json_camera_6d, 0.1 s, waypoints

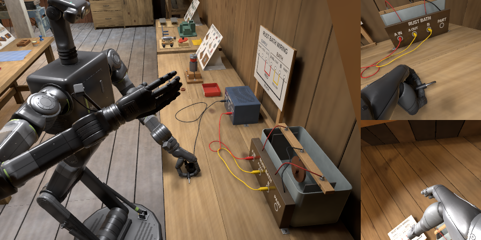R -61 -108 749, 49 -56 67, 75 -12 -65, 96, tips 15 -12 123, 21 106 124, 4 106 125, -13 107 122, -28 104 102. L 37 247 1165, 6 99 16, -100 7 -5, 1, tips 18 -34 105, 19 -57 107, 6 -43 70, -10 -40 62, -21 -39 56. Base. Camera 840, -3 -84 -55
{"right": {"position": [-0.061, -0.108, 0.749], "rotation": [-0.443, -0.818, -0.366, 0.752, -0.117, -0.649], "gripper": 0.096, "thumb": [0.015, -0.012, 0.123], "index": [0.021, 0.106, 0.124], "middle": [0.004, 0.106, 0.125], "ring": [-0.013, 0.107, 0.122], "little": [-0.028, 0.104, 0.102]}, "left": {"position": [0.037, 0.247, 1.165], "rotation": [0.063, 0.153, -0.986, -0.996, 0.069, -0.053], "gripper": 0.001, "thumb": [0.018, -0.034, 0.105], "index": [0.019, -0.057, 0.107], "middle": [0.006, -0.043, 0.070], "ring": [-0.010, -0.040, 0.062], "little": [-0.021, -0.039, 0.056]}, "base": [0.000, 0.000, 0.000]}

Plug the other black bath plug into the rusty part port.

{"right": {"position": [-0.061, -0.108, 0.749], "rotation": [-0.442, -0.818, -0.369, 0.752, -0.113, -0.650], "gripper": 0.096, "thumb": [0.015, -0.012, 0.123], "index": [0.021, 0.106, 0.124], "middle": [0.004, 0.106, 0.125], "ring": [-0.013, 0.107, 0.122], "little": [-0.028, 0.104, 0.102]}, "left": {"position": [0.047, 0.209, 1.138], "rotation": [0.149, 0.139, -0.979, -0.986, 0.102, -0.136], "gripper": 0.000, "thumb": [0.019, -0.046, 0.100], "index": [0.022, -0.044, 0.100], "middle": [0.006, -0.043, 0.066], "ring": [-0.010, -0.040, 0.059], "little": [-0.021, -0.040, 0.053]}, "base": [0.000, 0.000, 0.000]}
